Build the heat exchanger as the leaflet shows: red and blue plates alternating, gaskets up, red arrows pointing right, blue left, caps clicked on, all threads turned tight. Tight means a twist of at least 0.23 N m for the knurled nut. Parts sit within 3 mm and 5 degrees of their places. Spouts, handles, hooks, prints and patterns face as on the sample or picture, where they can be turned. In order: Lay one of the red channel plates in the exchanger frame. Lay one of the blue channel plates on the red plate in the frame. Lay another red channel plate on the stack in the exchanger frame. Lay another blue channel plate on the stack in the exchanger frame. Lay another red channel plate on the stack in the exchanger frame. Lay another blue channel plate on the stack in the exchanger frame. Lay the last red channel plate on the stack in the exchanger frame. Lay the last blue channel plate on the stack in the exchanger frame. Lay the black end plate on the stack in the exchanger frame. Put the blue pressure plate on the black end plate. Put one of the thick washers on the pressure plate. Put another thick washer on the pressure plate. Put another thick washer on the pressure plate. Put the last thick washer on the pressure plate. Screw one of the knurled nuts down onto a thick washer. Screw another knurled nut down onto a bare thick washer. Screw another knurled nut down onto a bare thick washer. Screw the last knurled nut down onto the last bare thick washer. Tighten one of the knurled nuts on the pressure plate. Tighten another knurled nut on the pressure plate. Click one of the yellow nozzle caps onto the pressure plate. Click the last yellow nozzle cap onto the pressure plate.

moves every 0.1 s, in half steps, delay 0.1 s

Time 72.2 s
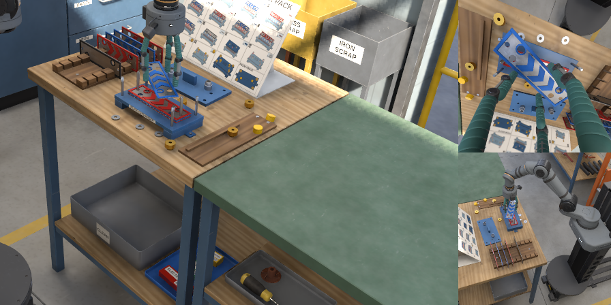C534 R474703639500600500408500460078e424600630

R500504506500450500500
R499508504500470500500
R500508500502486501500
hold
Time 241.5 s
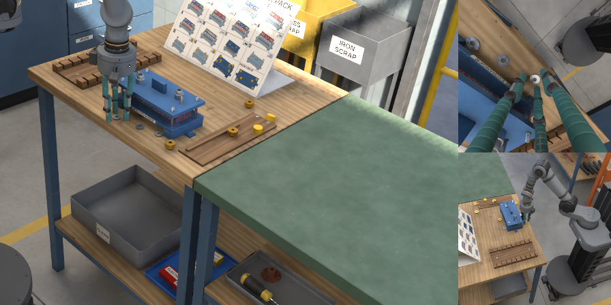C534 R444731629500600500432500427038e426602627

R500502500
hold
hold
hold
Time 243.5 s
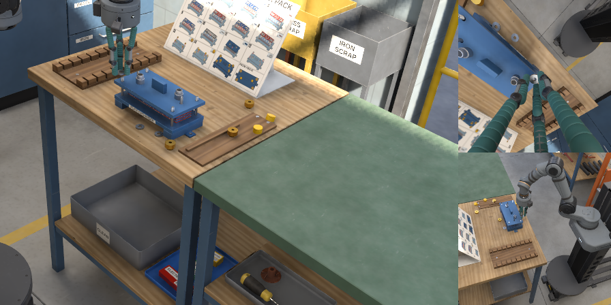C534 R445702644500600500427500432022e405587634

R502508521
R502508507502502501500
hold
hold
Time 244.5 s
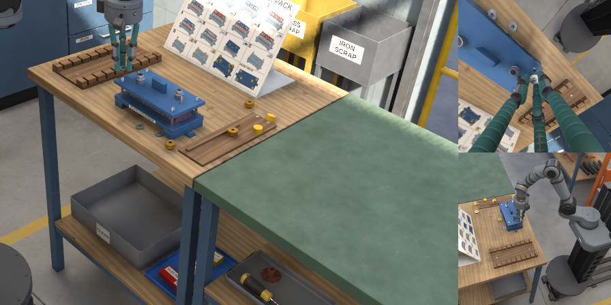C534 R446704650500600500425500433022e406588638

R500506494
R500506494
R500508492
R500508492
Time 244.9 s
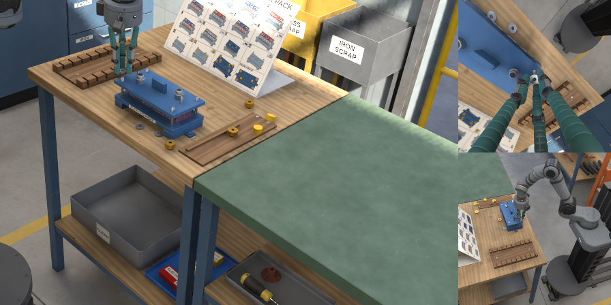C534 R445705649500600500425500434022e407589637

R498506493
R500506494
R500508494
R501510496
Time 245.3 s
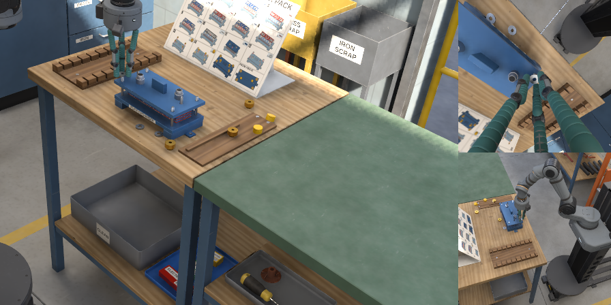C534 R445707647500600500425500434022e408589637

R500510500
R500510500
R500510500
R500510500
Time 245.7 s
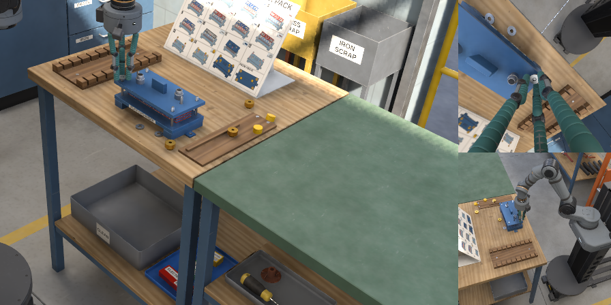C534 R446709647500600500425500433022e410590637

R500510500
R500506500500498500510
R498502499500498500508
hold
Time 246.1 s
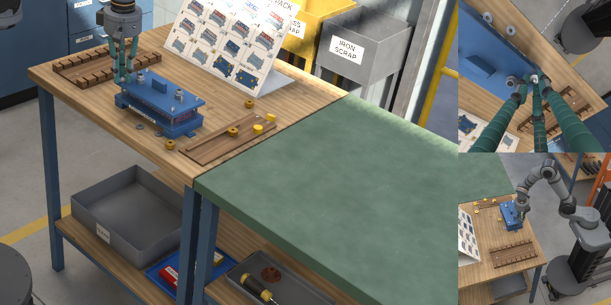C534 R446711647500600500426500433022e411591637

R500500500
hold
hold
R500490500
R500476500
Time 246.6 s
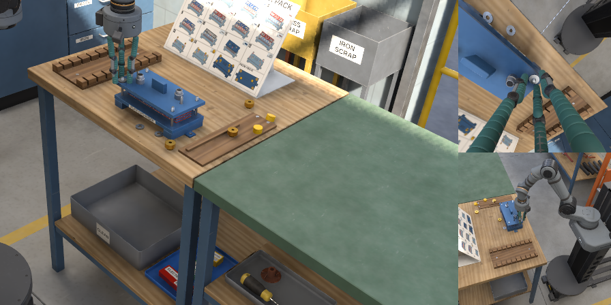C534 R445711647500600500426500433030e411591637

R502462494
R507454483
R517464463500498500500
R526484441500494500510
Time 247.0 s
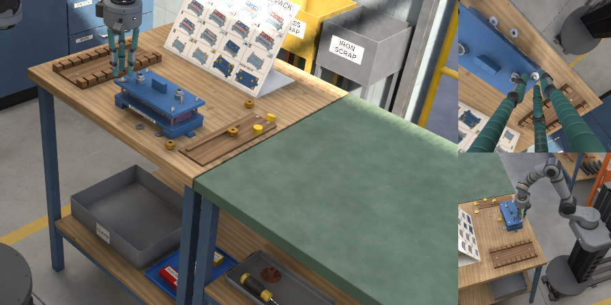C534 R446704645500600500426500433030e406588635

R537508419500492500500
R543528406499492502500
R539546413500494500500
R530558430498494499500
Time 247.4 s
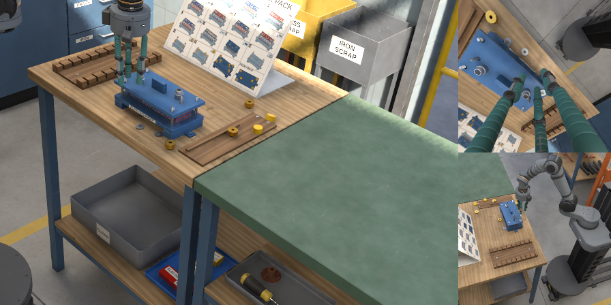C534 R454704629499600500429500429040e412590625

R518566455
R511572476499498498500
R505566491
R501554498
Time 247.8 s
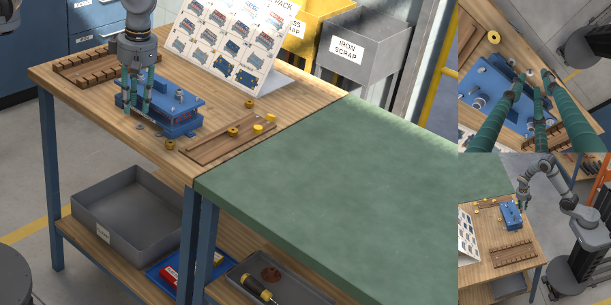C534 R459719618499600500432499427040e423599618

R499534502
R499518502
hold
hold
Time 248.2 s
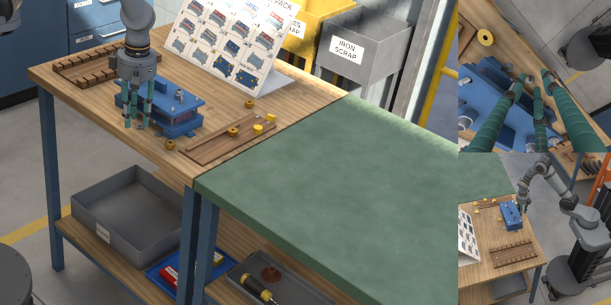C534 R459727617500600500432500427040e428603618

hold
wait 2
R500502500
R501506502
R503510503
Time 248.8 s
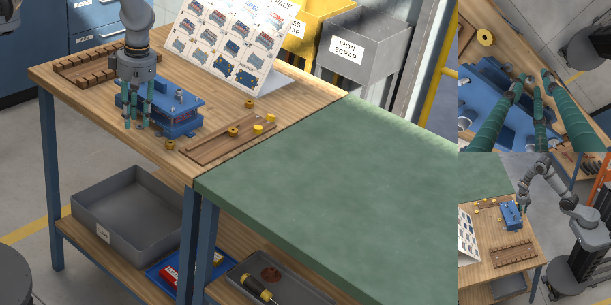C534 R459727617500600499432500427040e428604618

R505510504502500501500
R504510501
R502510501500500500500
R500512500
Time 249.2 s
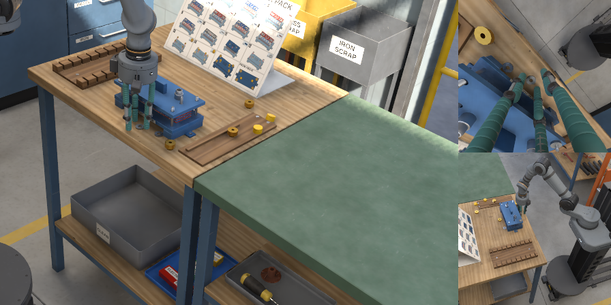C534 R459729618500600500432500427040e430605618

R499512502
R500510500
R500500500
hold
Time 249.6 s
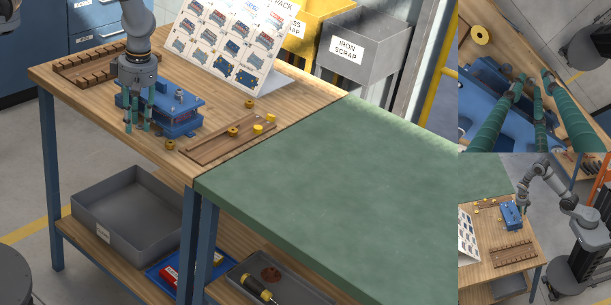C534 R459731618500600500432500427040e431607618

hold
hold
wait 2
R502500499500500500477
R502502499
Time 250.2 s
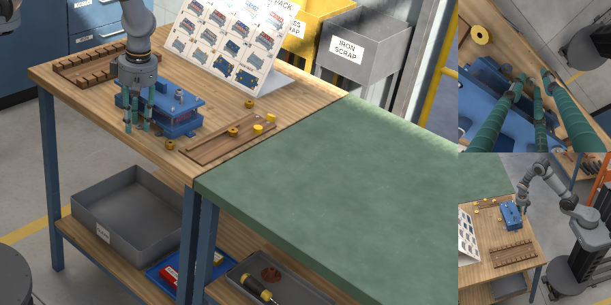C534 R459731618500600500432500427040e431606618

hold
R500502500
hold
hold
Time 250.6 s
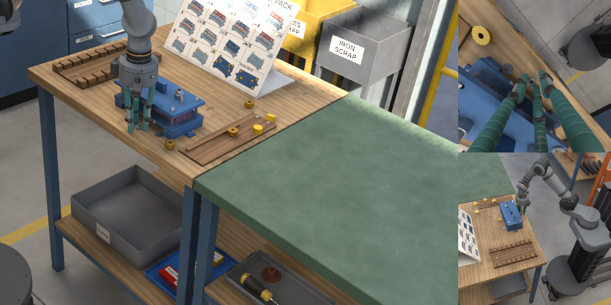C534 R460731618500600500432500427029e431607618

hold
hold
hold
hold
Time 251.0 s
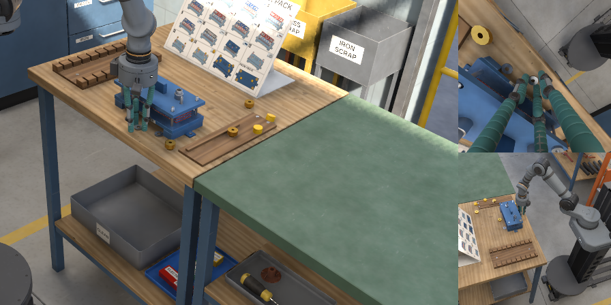C534 R460731618500600500432500427026e431607618

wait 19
R500490500
R500474500
R500452500
R500434500
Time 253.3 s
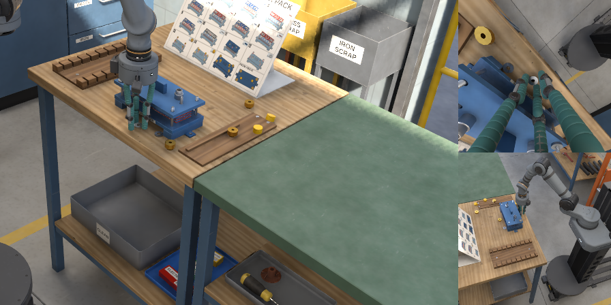C534 R460729618500600500432500427026e429605618

R500418500
R504412499
R521420498
R541438496
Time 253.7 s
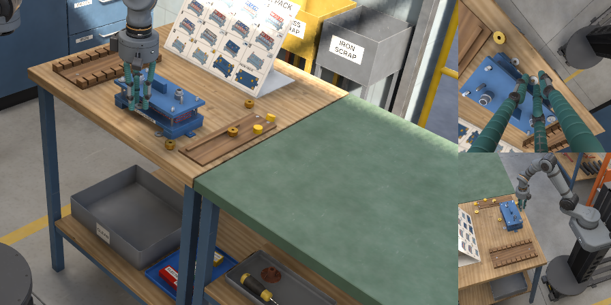C534 R460712618501600500432501427026e419595618

R567464491
R585486488
R583502489
R565510492
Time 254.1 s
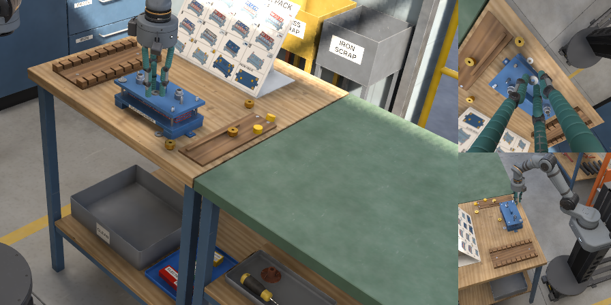C534 R473702617499600500432500427026e423599616

R539508495
R520506498
hold
hold
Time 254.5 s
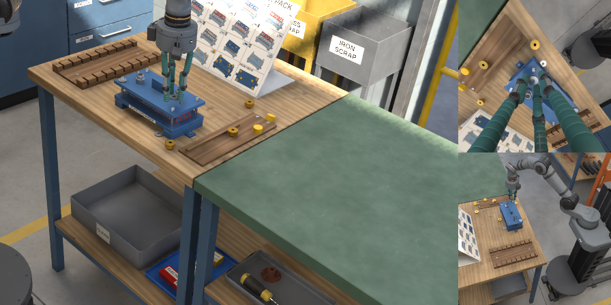C534 R483704616500600500432500427026e430606616

hold
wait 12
R499502496
R498504493
R497506491
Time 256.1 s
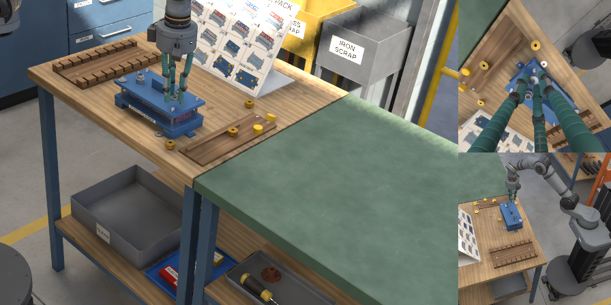C534 R483704615500600500432500427026e430605615

R497506491
R497506491
R498506491
R498506491
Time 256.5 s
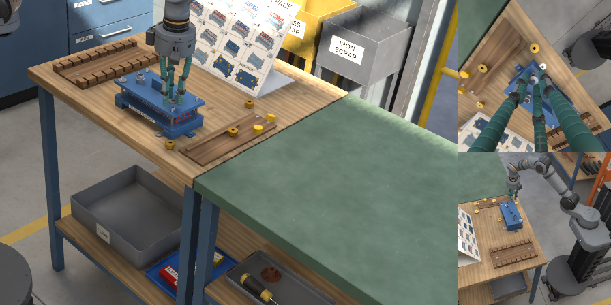C534 R482705613500600500432500427026e430606614

R498506491
R497504491
R496504493
R498506493
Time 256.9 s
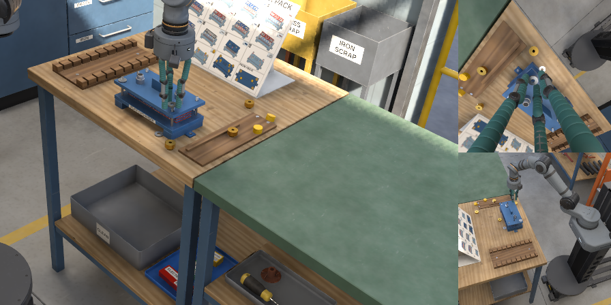C534 R482707611500600500432500427026e430606613

R498508493
R499510496
R500510500
R500500500
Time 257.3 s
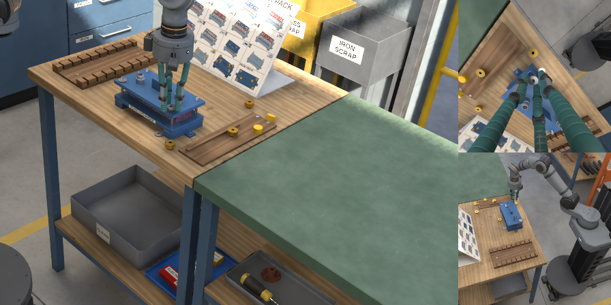C534 R481708610500600500432500427026e430606612

hold
hold
hold
hold
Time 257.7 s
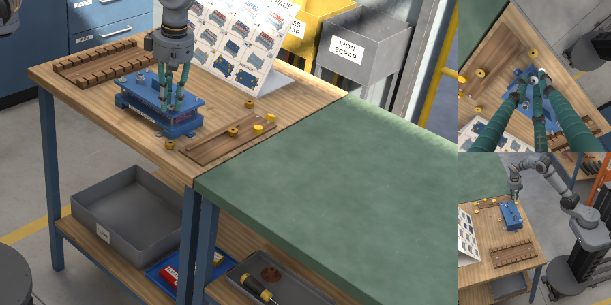C534 R481708610500600500432500427026e430606612

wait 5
R500502500
R500504500
R500508500
R500512500
R500514500
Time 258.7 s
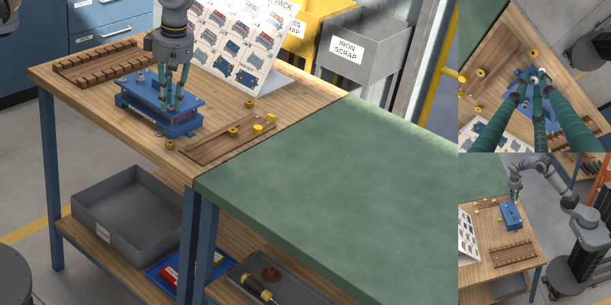C534 R481708610500600500432501427026e430606612

R500502500
hold
hold
hold
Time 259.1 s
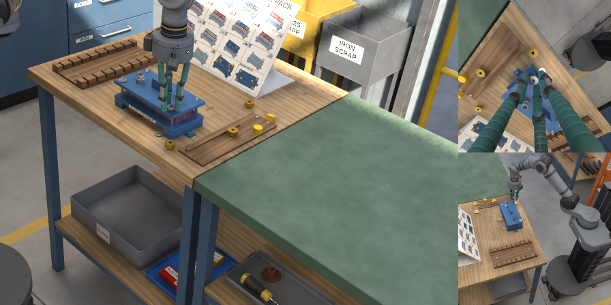C534 R481708610500600500432500427026e430606612

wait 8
R500504500
hold
R498504499
R498504501
R499504502
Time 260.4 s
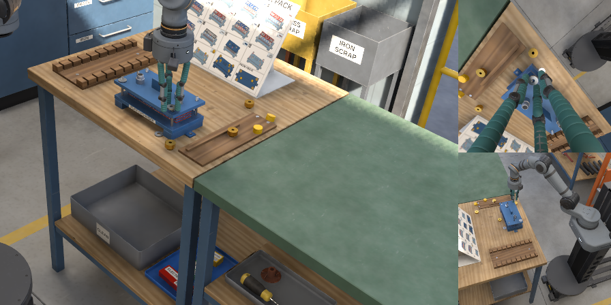C534 R481708610500600500432500427026e430606612

R501504502
R502504501
hold
R502504499
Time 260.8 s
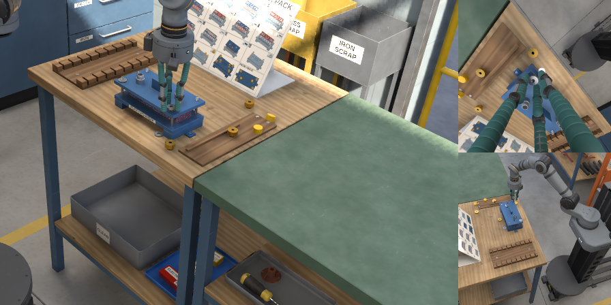C534 R481708610500600500432500427026e430606612

hold
R503504497
R501504496
R497504497
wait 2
R496504501
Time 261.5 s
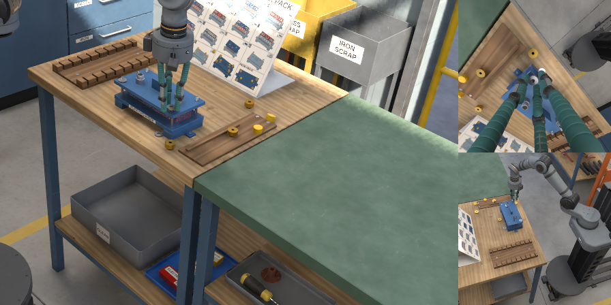C534 R481708610500600500432501427026e430606612

hold
R499504504
R500506506
R502504507
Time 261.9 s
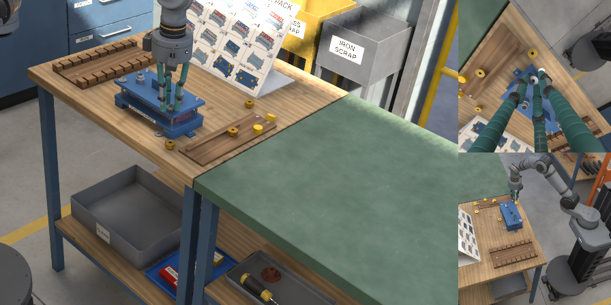C534 R481708610501600500432501427026e430606612

hold
R505504506
R507506504
R506504500
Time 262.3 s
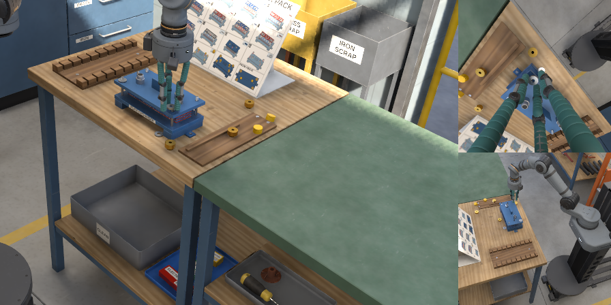C534 R481708610500600500432500427026e430606613

R505504497
R504504495
R504504495
R502504492
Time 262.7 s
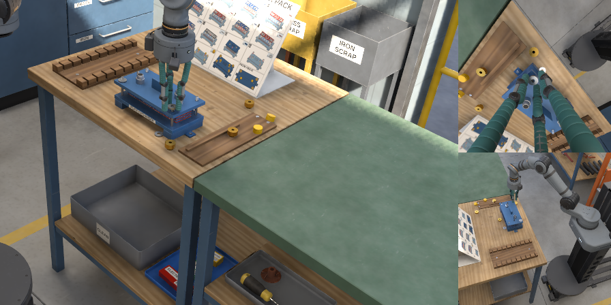C534 R482708611500600500432500427026e431607612

R501504490
hold
R498504493
R495504494
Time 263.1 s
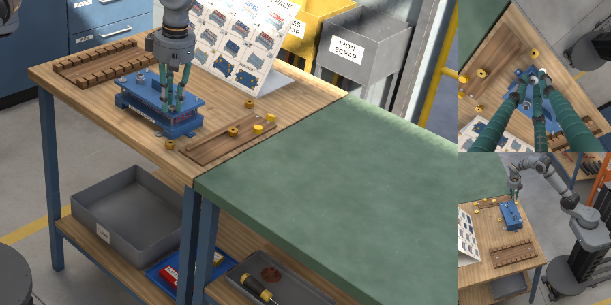C534 R482708610500600501432500427026e431607612

hold
R495504496
R494504498
R494504500
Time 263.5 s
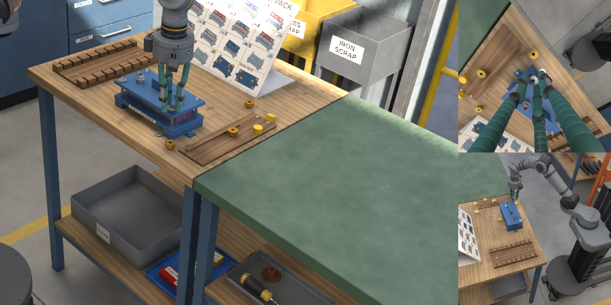C534 R482708609501600500432501427026e430606612

R495504503
R496504505
hold
R498504506
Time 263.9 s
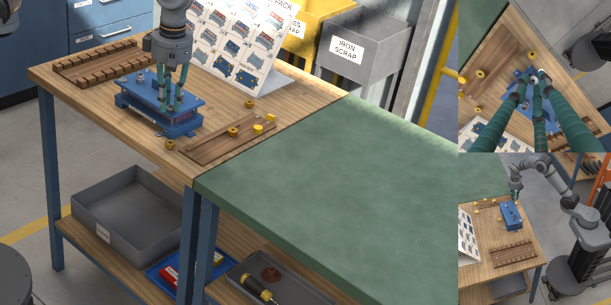C534 R481708609501600500432501427026e430605612

R498504506
R498504508
R500504506
hold
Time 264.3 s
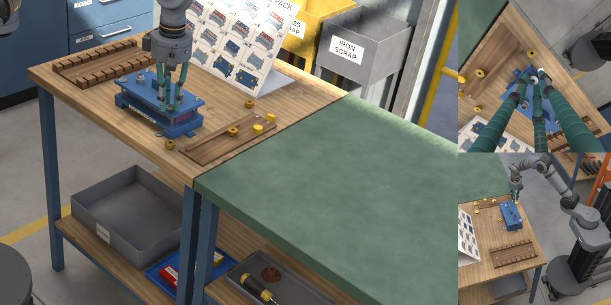C534 R480708610500600500432500427026e429605612

R503506505
R503504505
R505504506
R505504504
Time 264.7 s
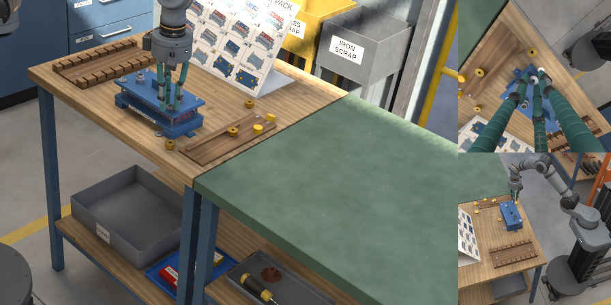C534 R481708611500600500432500427026e430606613

hold
R504504501
R506504502
R506504500
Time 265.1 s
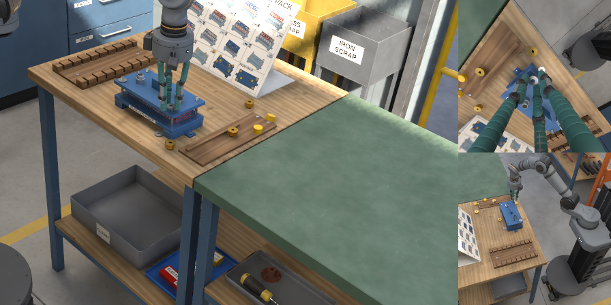C534 R481708611500600500432500427026e430606613

hold
R505504497
hold
R504504495
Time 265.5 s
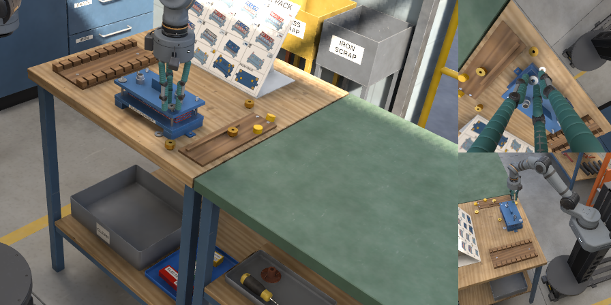C534 R482708611500600500432500427026e431607613

R504504493
hold
R504504495
R502504492
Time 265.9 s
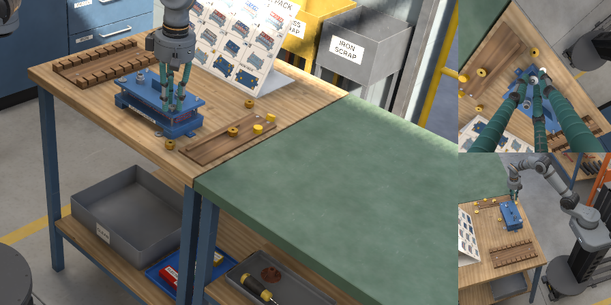C534 R482708610500600501432500427026e431607612

R500504494
hold
R498504493
R497504495
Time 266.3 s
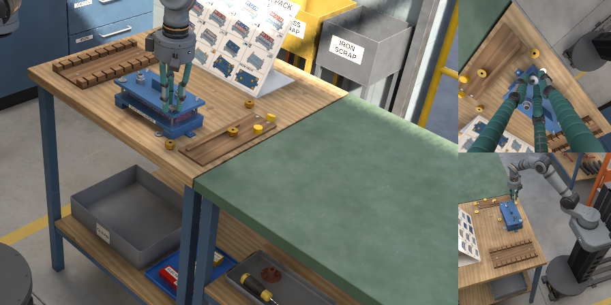C534 R482708610500600500432501427026e431607612

R495504494
hold
hold
R497504497
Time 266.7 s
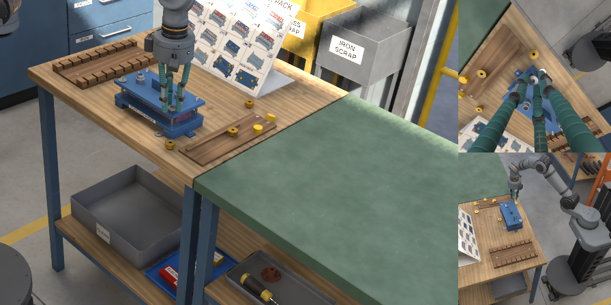C534 R482708609500600500432501427026e430606612

R495504496
R494504498
R494504498
hold
